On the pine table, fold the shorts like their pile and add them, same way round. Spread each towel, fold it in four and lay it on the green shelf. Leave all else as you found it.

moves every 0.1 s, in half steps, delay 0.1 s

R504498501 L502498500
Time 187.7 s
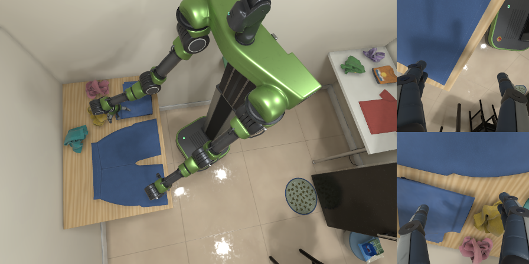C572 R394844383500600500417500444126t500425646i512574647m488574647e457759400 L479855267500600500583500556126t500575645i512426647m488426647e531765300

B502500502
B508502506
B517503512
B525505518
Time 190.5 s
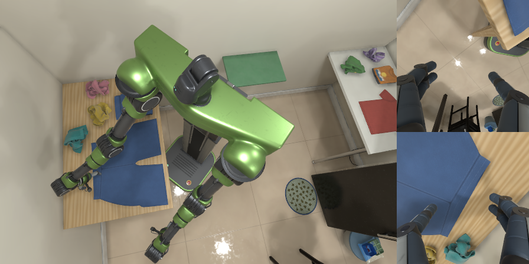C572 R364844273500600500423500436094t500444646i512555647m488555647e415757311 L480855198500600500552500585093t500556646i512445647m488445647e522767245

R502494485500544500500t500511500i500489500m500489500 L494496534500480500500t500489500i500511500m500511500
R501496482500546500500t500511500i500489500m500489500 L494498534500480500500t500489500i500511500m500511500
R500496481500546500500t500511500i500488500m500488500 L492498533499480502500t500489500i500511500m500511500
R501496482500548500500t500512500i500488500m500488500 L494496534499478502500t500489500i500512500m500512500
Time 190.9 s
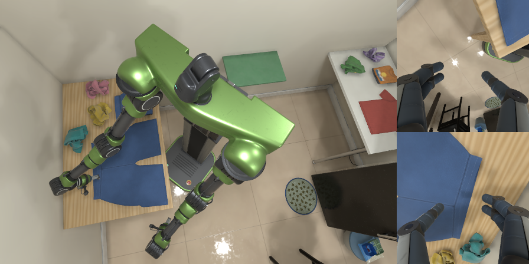C572 R364843271500600501411500454070t500456646i512543647m488543647e413755311 L479855203501600500544500590071t500544646i512457647m488457647e524769249

R501494482497548501500t500512500i500488500m500488500 L495496536499478502500t500488500i500512500m500512500
R503494483497550501500t500505499i500496499m500496499 L495494536500478500500t500495499i500504499m500504499
R503494483497550501500t500515496i500488497m500488497 L495496539502478501500t500484496i500512497m500512497
R502496485500550500500t500505499i500496499m500496499 L494494538502476501500t500496499i500503499m500503499
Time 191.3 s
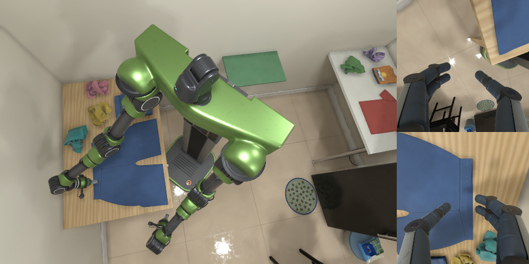C572 R363843268500600500402500479045t500468646i512530647m488530647e412755311 L478854208500600499533500594046t500532646i512469647m488469647e527771254

R503496483500552500500t500512497i500490498m500490498 L494496541502476501500t500488497i500510498m500510498
R501496482500552500500t500495502i500503502m500503502 L493494540500476500500t500505502i500498502m500498502
R501494482499552502500 L494496541500478500500
R500494484499552502500 L494494541500480500500i500496501m500496501
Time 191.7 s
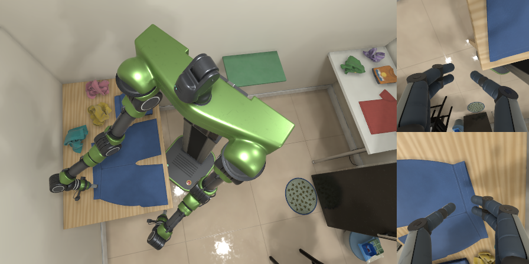C572 R363843265500600500400500507028t500478643i512523645m488523645e412756313 L477854214500600500520500598029t500522644i512476645m488476645e530773258

R500494484500552500500i500502500m500502500 L494494541500480500500i500498500m500498500
R500496484498552499500 L494490541499482502500
R500494484498552499500 L494490541500484500500
R502496485499552502500 L495486539500484500500
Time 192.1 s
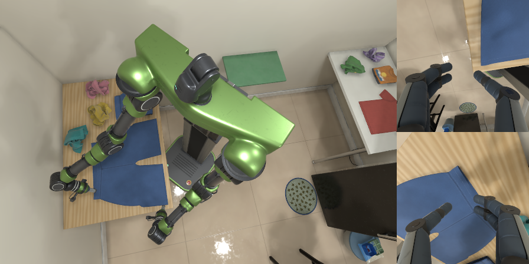C572 R363842262500600500408500539040t500471646i512528647m488528647e414758315 L475853222500600500508500600040t500529646i512472647m488472647e533775263

R502496485499552502500 L495484539502484501500
R500496484499550502500 L495482539501484503500
R500496484498550499500 L495482539501484503500
R500496484500548500500 L495480539500486500500
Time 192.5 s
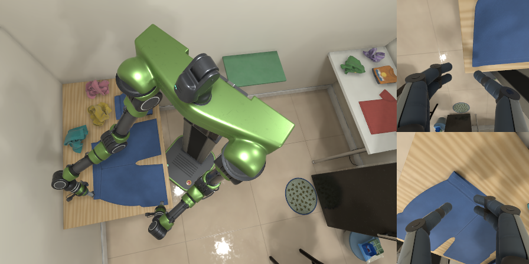C572 R363842259500600500423500563040t500471646i512528646m488528646e418761317 L474850228500600500499500600040t500529646i512472647m488472647e536776267

R502496485500548500500 L495480539500486500500
R501496487500546500500 L495478539500486500500
R501496487499546502500 L496478537500486500500
R500496488499544502500 L496478537500486500500
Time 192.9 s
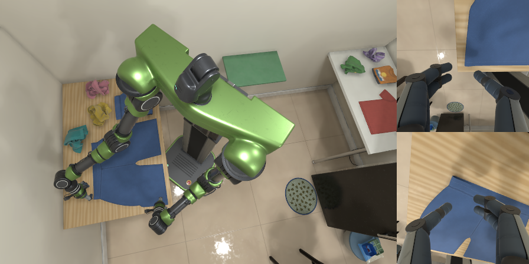C572 R362841257500600501442500581040t500471646i512528646m488528646e421763319 L473847234500600500491500600040t500529646i512472647m488472647e539777271

R502498489499544502500 L496478535500486500500
R500496488499542502500 L496478535502486501500
R500496488500540500500 L496478535502488501500
R499496490500538500500 L495478532502488501500
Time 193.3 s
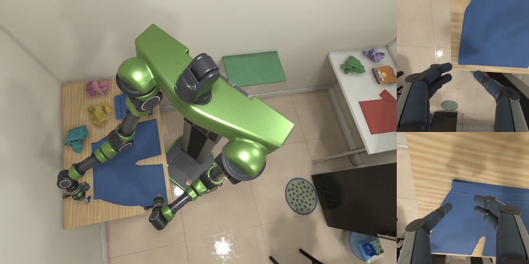C572 R362841255500600500461500592040t500471646i512528646m488528646e424766320 L472844239500600500485500599040t500529646i512472647m488472647e542778275

R499496490500534500500 L497480528500490500500
R501498494499526502500 L499486521
L500492512500496500500
hold
